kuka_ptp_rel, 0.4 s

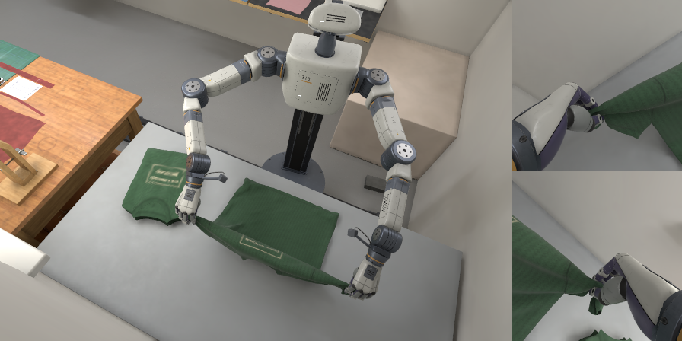R joints 81 48 -87 74 53 -40 41, 755 -325 186, 26 0 -97, 97 2 26, 1, tips 13 36 125, 21 52 126, 3 53 126, -13 48 122, -27 49 109. L joints 82 25 -84 31 96 -34 -9, 848 277 193, 25 -13 -96, -95 16 -27, 0, tips 15 -40 124, 22 -51 126, 5 -49 127, -12 -46 122, -28 -49 109. Torso joints 718. Base. Camera 1175 -4 1299, -53 -12 -84, -27 96 4

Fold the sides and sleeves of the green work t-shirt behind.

R: PTP_REL {A1 0.00, A2 -0.03, A3 -0.01, A4 -0.05, A5 0.02, A6 0.00, A7 -0.02}
R: GRIP(0.0)
L: PTP_REL {A1 -0.73, A2 0.04, A3 -1.24, A4 1.06, A5 -1.87, A6 1.28, A7 2.60}
